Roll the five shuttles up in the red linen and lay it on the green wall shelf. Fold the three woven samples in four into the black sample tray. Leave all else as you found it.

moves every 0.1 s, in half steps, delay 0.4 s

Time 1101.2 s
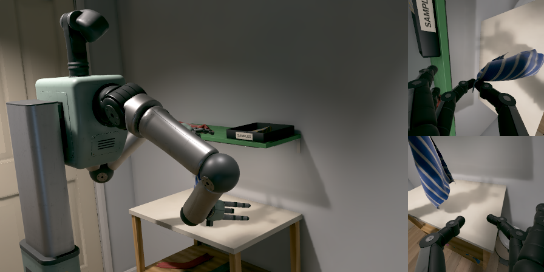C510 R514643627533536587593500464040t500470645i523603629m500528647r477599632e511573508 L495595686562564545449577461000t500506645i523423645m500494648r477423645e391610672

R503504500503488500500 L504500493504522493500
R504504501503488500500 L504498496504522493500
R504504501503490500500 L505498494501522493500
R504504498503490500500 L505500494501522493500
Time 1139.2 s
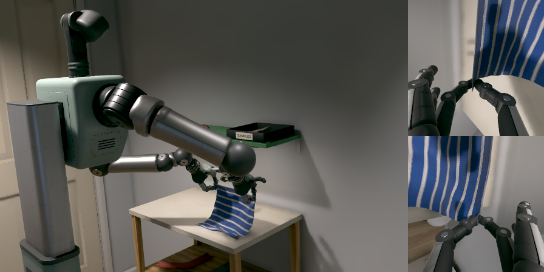C510 R546641658540570559540429557000t500494644i523584643m500506648r477577645e525573539 L508640700552570549449571452000t500505644i523423645m500494648r477423645e390605684

L499494501
R499498499
hold
hold
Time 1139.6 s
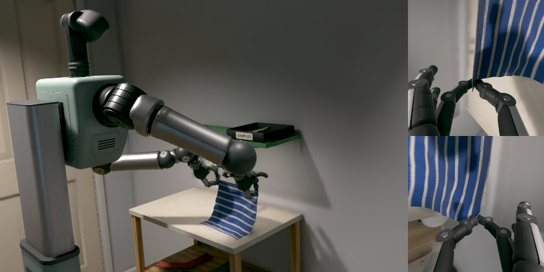C510 R548637660541569560539427556000t500494644i523584643m500506648r477577645e526571539 L511636702553569550450573453000t500505644i523423645m500494648r477423645e391604685

hold
hold
R497504500 L499504501
R497510500497502500500 L500510503499502501500
R499516499496504502500 L504516504497504503500
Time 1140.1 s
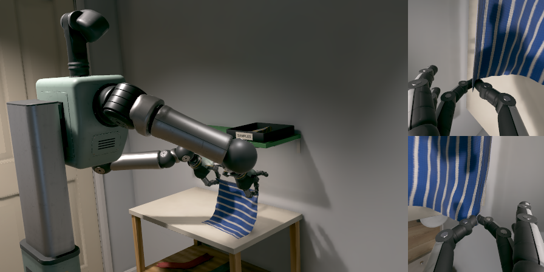C510 R549637660541568560539427556000t500494644i523584643m500506648r477577645e526571539 L511635702553568550450573453000t500505644i523423645m500494648r477423645e391604685

R499520499496504502500 L506520505497504503500
R497526497496506502500 L504524504497504503500
R497528497497506503500 L502526504496504502500
R496528496497506503500 L500526500496506502500
R493526496496506502500 L497528500497506503500
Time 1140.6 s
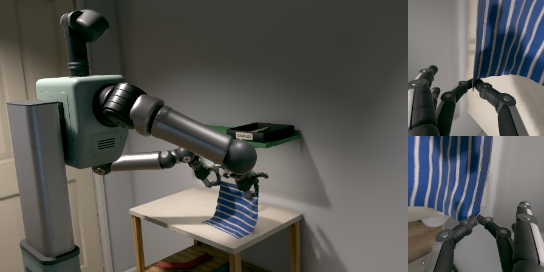C510 R549640660542570558541428557000t500494644i523584643m500506648r477577645e525573541 L512639703553570548448572453000t500505644i523423645m500494648r477423645e392605682

R493526493496506502500 L500528500497506503500
R490526490497506503500 L499528499496506504500
R485524489496504504500 L494524497496504504500
R484518488494502503500 L490520496496504504500
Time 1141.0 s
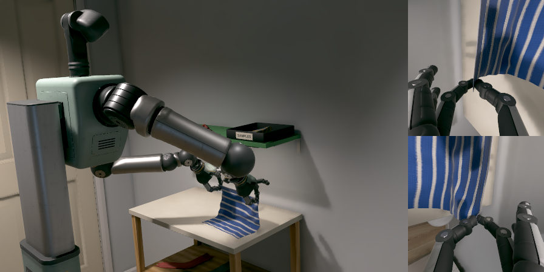C510 R548646659543572554545431557000t500494644i523584643m500506648r477577645e524576543 L513645703553572545445569453000t500505644i523423645m500494648r477423645e392607679

R480516487494502503500 L484516491496502504500
R477514484494502503500e500502503 L478516485497502506500
R475512483494502503500 L474514484497502506500
R474512484496502504500 L472514483496502504500
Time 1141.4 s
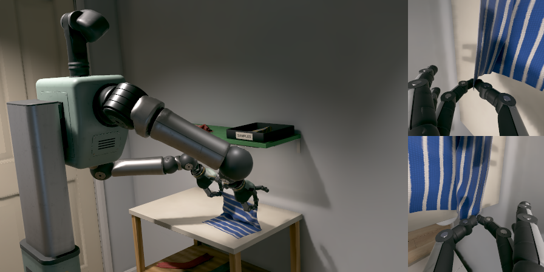C510 R546652657542575551548434557000t500494644i523584643m500506648r477577645e523578544 L513651703552575541441566454000t500505644i523423645m500494648r477423645e392608676

R475514482495502506500 L474514484495500506500
R478514482493502504500 L477514487495500506500
R478514485493500504500 L478514485495500506500
R478514485493500504500 L478514485496500504500
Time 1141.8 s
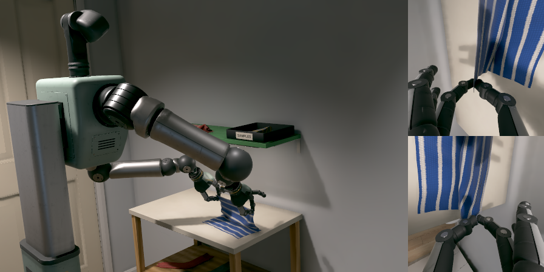C510 R541656653541578547551437559000t500494644i523584643m500506648r477577645e522579543 L508655699550578538438562453000t500505644i523423645m500494648r477423645e388611674

R478514485496500504500 L478514485497500506500
R477516484496500504500 L477516484496500507500
R478518485493500504500 L480516487495500506500
R481516488492500506500 L481516488495500506500
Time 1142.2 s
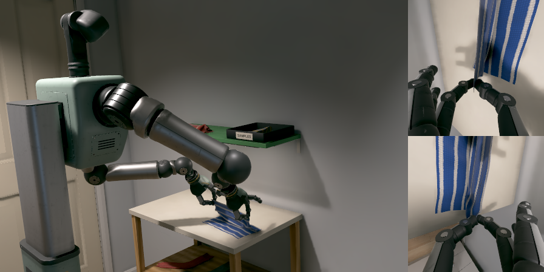C510 R537659650538582543554442561000t500494644i523584643m500506648r477577645e521580543 L504658696546582535435558451000t500505644i523423645m500494648r477423645e386612671

R484516488493500504500 L483518489495500506500
R485514489496500504500 L487514491496500504500
R488512492496500504500 L490510493496500504500
R493506496 L493506496
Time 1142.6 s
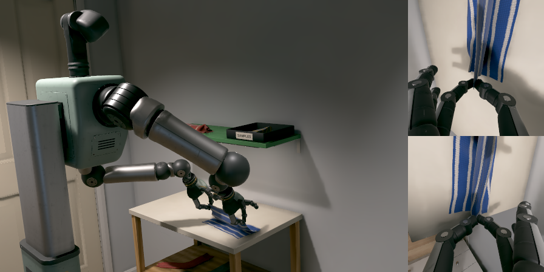C510 R532663647535585540556447564000t500495644i523584643m500506648r477577645e520582543 L499662693542585532432553449000t500505644i523423645m500494649r477423645e384614669

L494502497
hold
L497498500
hold
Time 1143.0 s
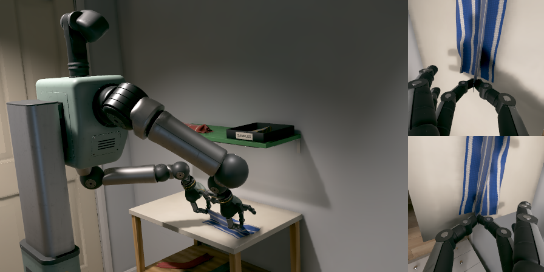C510 R530667645532587537557451566000t500495644i523584643m500506648r477577645e520583543 L497666691539587529431549447000t500505644i523423645m500494649r477423645e384615666

hold
R497502500 L497500500
R497504500497500500500 L497504500500500503500
R497508497e500498511 L497510500
R499512499499500501500e502498510 L497512500499500501500
R496514499497500503500 L496514499
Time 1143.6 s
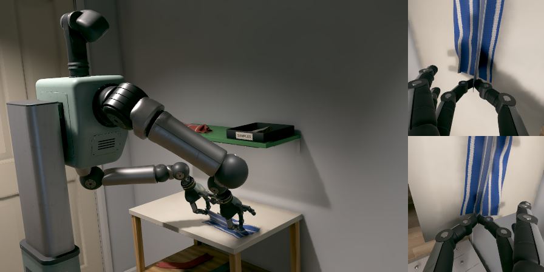C510 R530667645532587537557451566000t500495644i523584643m500506648r477577645e519583543 L497666691539587529430549447000t500505644i523423645m500494649r477423645e384615666

R496512499 L494512497499500501500
R496510499 L496510499499500501500
R496510499499500501500 L496510499499500501500
R497506497 L497506500499500501500
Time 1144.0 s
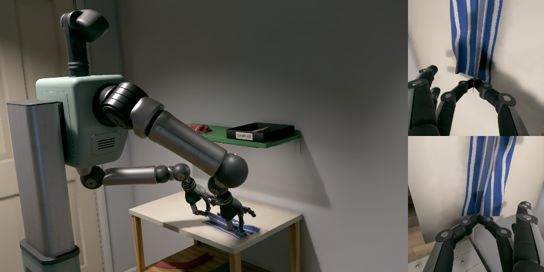C510 R529670644531588536558453566000t500495644i523584643m500506648r477577645e520583545 L496668691538588529430547447000t500505644i523423645m500494649r477423645e384614666

R499504499 L497504500
hold
hold
hold
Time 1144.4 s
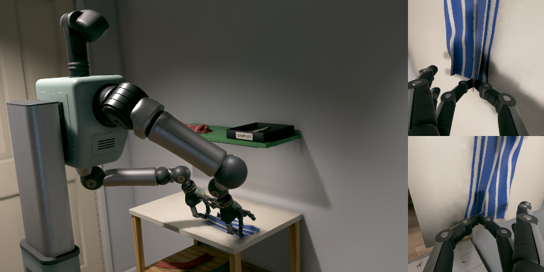C510 R529672644530589535559454567000t500495644i523585643m500506648r477577645e519584546 L496671690537589528429546447000t500505644i523423645m500494649r477423645e385615665

R499496499t500518490m500466478r500501500 L497496500t500481490i500499500m500534478r500499500
Rt500508495i500507495m500480487r500509496 Lt500492495i500491496m500520487r500491496
R499496499t500491500i500514490m500502496r500517491 L497496500t500509500i500483491m500498496r500482490
R497496500t500482501i500518487m500515498r500517490 Lt500517501i500482488m500485498
Rt500481501i500516487m500516499r500512492 Lt500520502i500484488m500484499r500487491
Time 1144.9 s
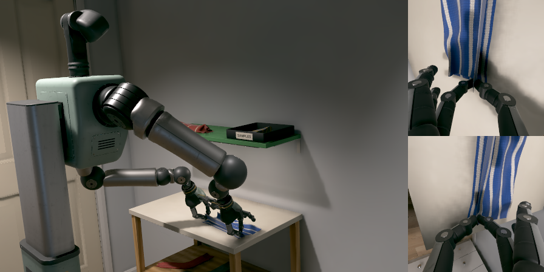C510 R529673644530589535559454567000t500495644i523585643m500506648r477578645e519584545 L496671690536589528429546447000t500505644i523422645m500494649r477422645e385615665

Ri500508493m500514501r500506495 Lt500516501m500485500r500490492
Rt500494500m500506500r500505496 Lt500508500i500494495m500494500
R499496499i500501499r500506495 Lt500502499m500499500r500495496
R500498494 L494498503
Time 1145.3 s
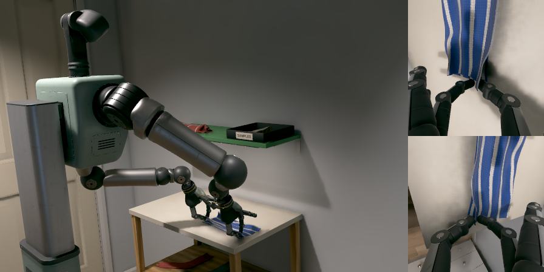C510 R529672644530589534559454567017t500482645i523599632m500516646r477595635e519584545 L496671690536589528429546446016t500517645i523404634m500483646r477405635e385615665

R502498489 L489496506t500499500
R504498484 L485496510
R506496481 L482496513
R509492478 L479494516
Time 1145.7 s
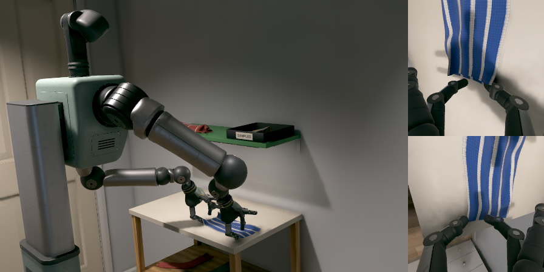C510 R529672644530589534559454567028t500476645i523602629m500522646r477602630e519584545 L496671691536589528429546447029t500524645i523398630m500478646r477397629e384615665

R512488476 L478490518
R510484477 L479486519
R509482481 L484482518
R508480486 L486478515
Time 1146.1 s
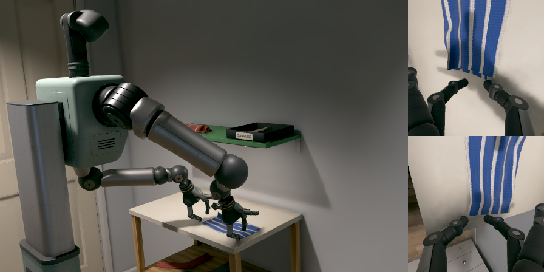C510 R531672640530589534559454567028t500476645i523602629m500522646r477602629e520582541 L492670693537589527429546447028t500524645i523398629m500478646r477397629e381615665

R508478488 L489478512
R505474491 L492474509
R505472491 L493472510
R503472494 L493472507
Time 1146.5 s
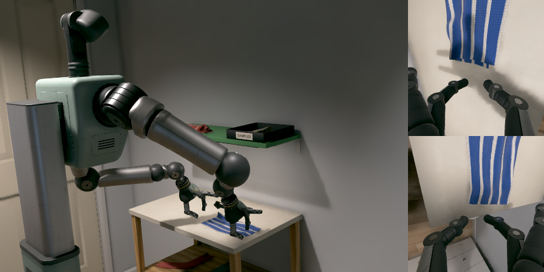C510 R534668635530589534558454567028t500476645i523602629m500522646r477602629e521579537 L489667697537589528429546447028t500523645i523398629m500478646r477397629e379616665

R503474497 L496476504
R501480499 L497482503
R499486499 L499488501
L500492500
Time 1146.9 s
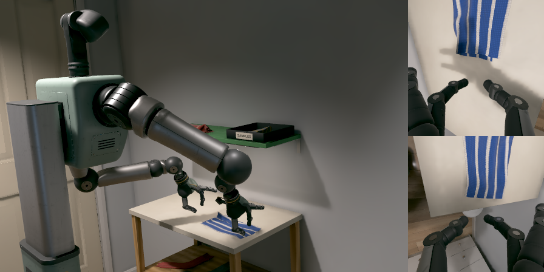C510 R535663634530589535558454567028t500476645i523602629m500522646r477602629e522577535 L487661699536589528429546447028t500523645i523398629m500478646r477397629e379616663

hold
hold
hold
hold
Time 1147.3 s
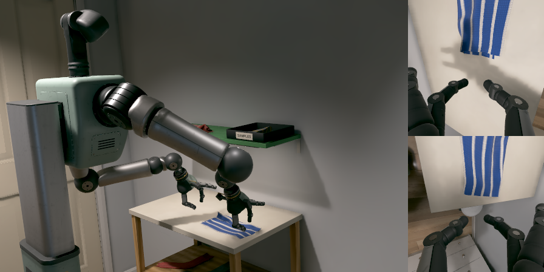C510 R536660634530589535558454567028t500476645i523602629m500522646r477602629e522576534 L488659700536589528429546447028t500523645i523398629m500478646r477397629e379616663

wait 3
R496498502
Re484524499
R497498503e470544494
Re464548494
Re463548496
R497498500e462548497
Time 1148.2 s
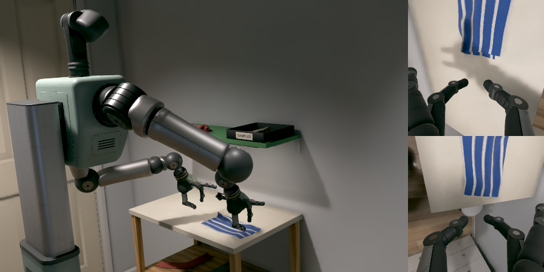C510 R535660634530589535558454567028t500476645i523602629m500522646r477602629e521578534 L488659700536589528429546447028t500523645i523398629m500478646r477397629e379616663

R496498502e459548500
Re453550503
R496496502e451550506
Re448548509
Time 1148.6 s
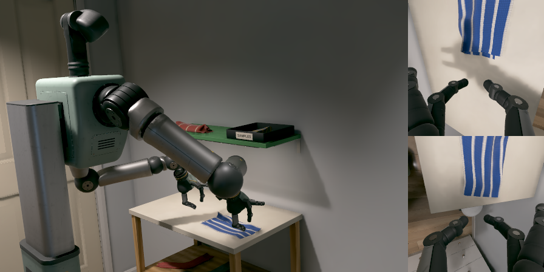C510 R536660634530589534559455567028t500476645i523602629m500522646r477602629e513588532 L488659700536589528429546447028t500523645i523398629m500478646r477397629e379616663

R497498503e445548512
R497498503e444546516
Re441544519
Re439542522
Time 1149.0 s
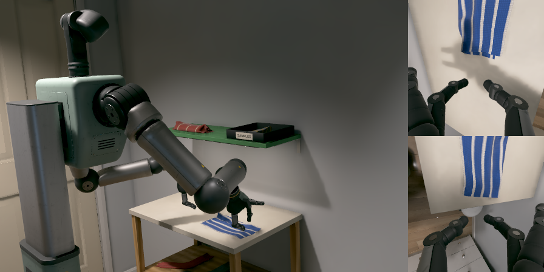C510 R535660634530589534559455567028t500476645i523602629m500522646r477602629e502599533 L488659700536589528429546447028t500523645i523398629m500478646r477397629e379616663

R497498503501500499500e439538525
R497496503e440534526
Re440528529
R499496501e443524529
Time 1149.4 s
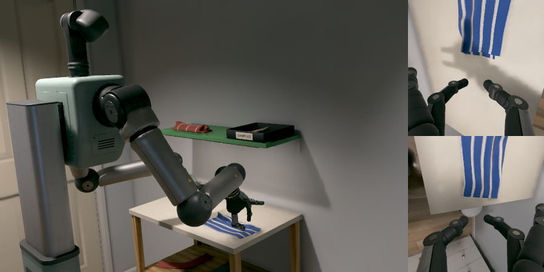C510 R535660634530589534559455567028t500476645i523602629m500522646r477602629e489609537 L488659700536589528429546447028t500523645i523398629m500478646r477397629e379616663

Re447520530
Re449518529
R499496501e453514527
Re457510526
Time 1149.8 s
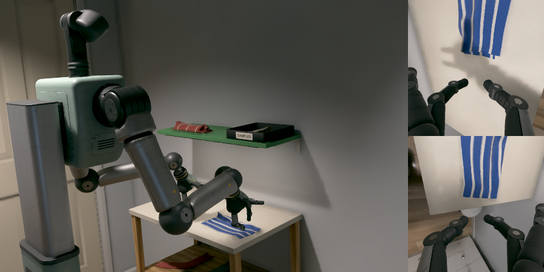C510 R535660634530589534559455567028t500476645i523602629m500522646r477602629e475615543 L488659700536589528429546447028t500523645i523398629m500478646r477397629e379616663

R499496501e461508524
Re464506521
Re467504518
Re470502518
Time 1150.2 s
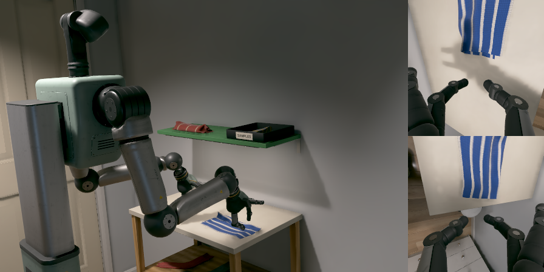C510 R535660634530589534559455567028t500476645i523602629m500522646r477602629e464619549 L488659700536589528429546447028t500523645i523398629m500478646r477397629e379616663

R500496500e472502521
Re475500518
R499496499501500499500e478500515
R496484499503500497500e482500508 L494498500499496499500
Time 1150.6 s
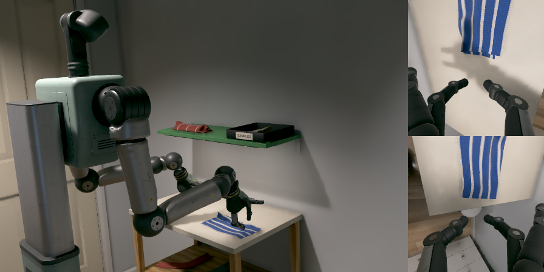C510 R535660634530589534559455567028t500476645i523602629m500522646r477602629e455620554 L488659700536589528429546447028t500523645i523398629m500478646r477397629e379616663

R493468499505500494500 L487496502496490499500
R490450499508500491500 L483494503494486497500
R487438499510502490500 L479494505494482497500
R485426502512502490500 L476492505493478496500
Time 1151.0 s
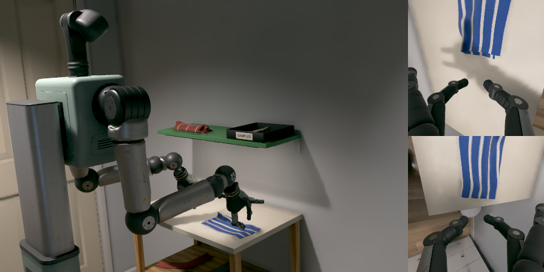C510 R535659634530589535559454566028t500476645i523602629m500522646r477602629e449620558 L487659700536589528430546445028t500523645i523398629m500478646r477397629e379616663

R485420505512502490500 L475492507493476496500
R485420508512502490500 L473494508491476495500
R488420508512502487500 L475492509491476495500
R486420512511502488500 L475492507491476497500
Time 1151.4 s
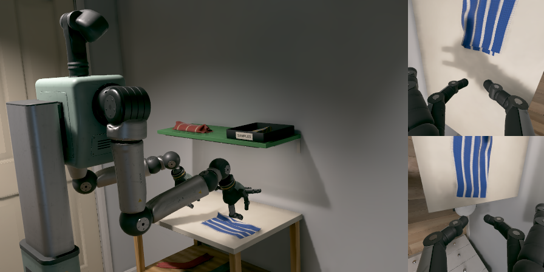C510 R533646634537584541556445562028t500476645i523602629m500522646r477602629e445620557 L483657701535590528439544434028t500523645i523398629m500478646r477397629e377617660

R486420515510502493500 L475492507491476497500
R488420519508502494500 L475492507493476496500
R490420523507504493500 L473492508491476495500
R490422526507504493500 L476494508493478496500
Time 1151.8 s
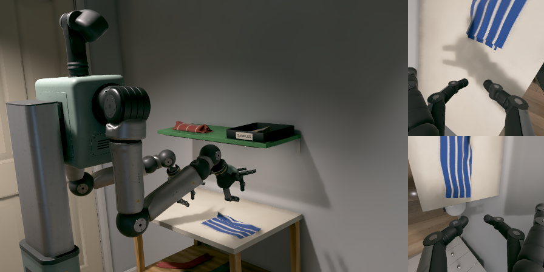C510 R530628637545576547551435556028t500476645i523602629m500522646r477602629e446620553 L477656703532590528454541421028t500523645i523398629m500478646r477397629e375618657

R491422527507502493500 L482494505494482497500
R493422529505502494500 L486496503496488499500
R493420529505502494500 L489496503496490499500
R491416527
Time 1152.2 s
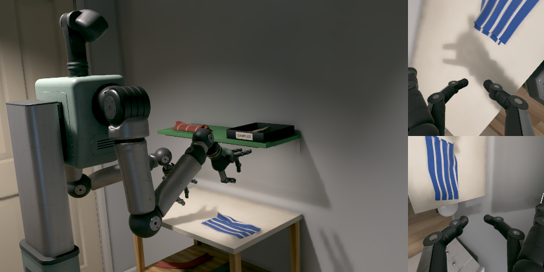C510 R528610642550571550549429551028t500476645i523602629m500522646r477602629e459620551 L472655705531591528470537412028t500523645i523398629m500478646r477397629e373619654

R492410526504502498500 L496498499
R495410528
R498412528501502499500
R498416531500502497500
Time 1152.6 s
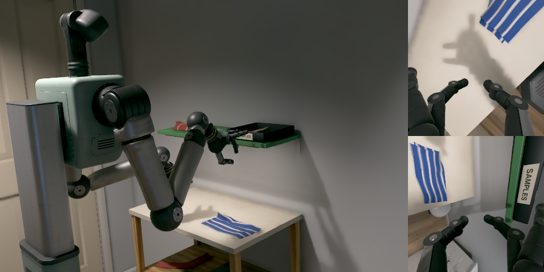C510 R527593648553567552547426548028t500476645i523602629m500522646r477602629e472617560 L470654706529592527477535409028t500523645i523398629m500478646r477397629e373619653

R500424533501502496500
R504436534501502499500
R508448538
R519458550497502503500
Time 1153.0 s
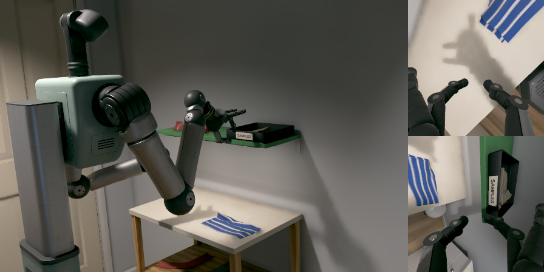C510 R527574656554566552547425546028t500476645i523602629m500522646r477602629e482609578 L470654706529592527477535409028t500523645i523398629m500478646r477397629e372619653

R531464561495502506500
R539468569493500507500
R544474573495500506500
R546484570495500506500
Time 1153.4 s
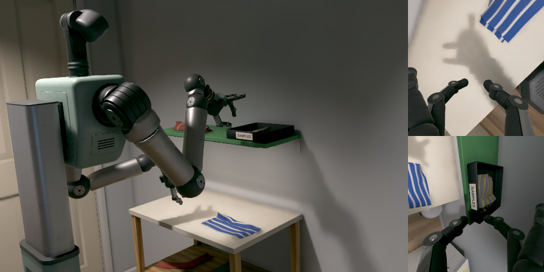C510 R530562665555566551548425546028t500476645i523602629m500522646r477602629e489600591 L470654706529592528477535409028t500523645i523398629m500478646r477397629e372619653

R549492565495500506500
R550504560495500506500
R550512560493500507500
R546518551495500506500
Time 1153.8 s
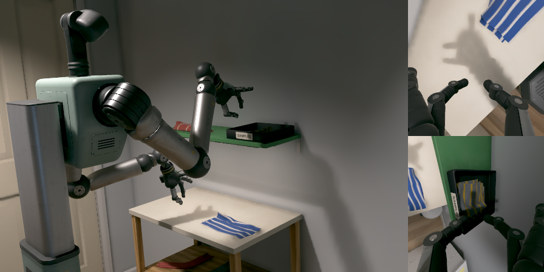C510 R539557681551572547552431550028t500476645i523602629m500522646r477602629e494587604 L470654706529592527477535409028t500523645i523398629m500478646r477397629e372619653

R540520542497500506500
R529518530499500504500
R519512518499500501500
R510506507
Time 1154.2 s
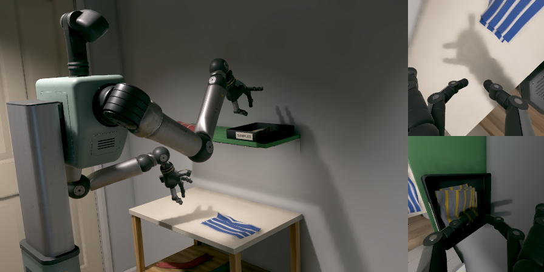C510 R550560695547577543556437553028t500476645i523602629m500522646r477602629e497576611 L470654706529592527477535409028t500523645i523398629m500478646r477397629e372619653

hold
hold
hold
hold
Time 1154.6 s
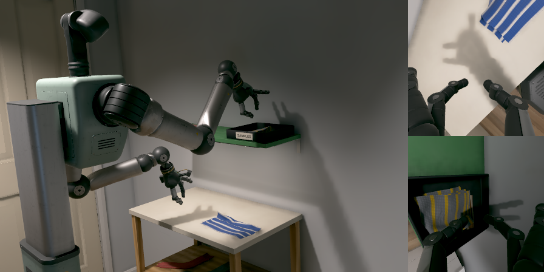C510 R555563700545579541558439554028t500476645i523602629m500522646r477602629e498572613 L470654706529592527477535409028t500523645i523398629m500478646r477397629e372619653

hold
R500498497 L501498499
R501498496
hold
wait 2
